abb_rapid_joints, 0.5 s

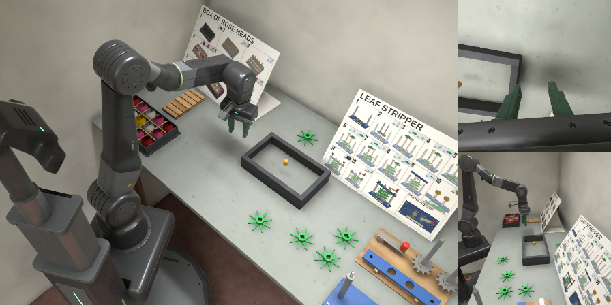R joints 33 24 87 0 69 -18, 400 -294 141, 0 1 -100, 25 97 0, 40. Torso joints 346. Base. Camera -513 -497 1151, 62 16 -77, 25 -97 0
MoveAbsJ [32.6,23.6,87.3,0.2,69.2,-18.4], vmax, fine, tool0;
g_MoveTo 39.8;
Set_torso [345.7];
Set_base [0.0,0.0,0.0];

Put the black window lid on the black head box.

MoveAbsJ [46.6,33.8,72.5,0.1,73.8,-21.3], vmax, fine, tool0;
